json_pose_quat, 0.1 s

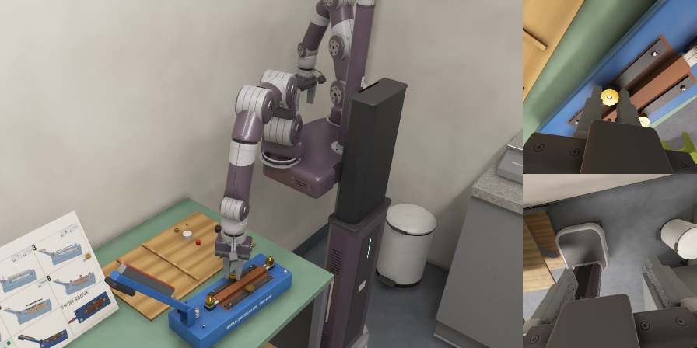R 303 -279 253, 0 0 -100, 0 -100 0, 94. L -39 513 89, 0 -1 -100, -87 -50 0, 22. Base. Camera -810 1409 1127, 52 -68 -51, -77 -63 5
{"right": {"position": [0.303, -0.279, 0.253], "rotation": [0.000, -1.000, 0.000, 0.000], "gripper": 0.094}, "left": {"position": [-0.039, 0.513, 0.089], "rotation": [0.003, 0.865, -0.502, 0.002], "gripper": 0.022}, "base": [0.000, 0.000, 0.000]}

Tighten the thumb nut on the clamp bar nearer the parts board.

{"left": {"position": [-0.039, 0.514, 0.089], "rotation": [0.000, 0.865, -0.501, 0.002], "gripper": 0.018}}
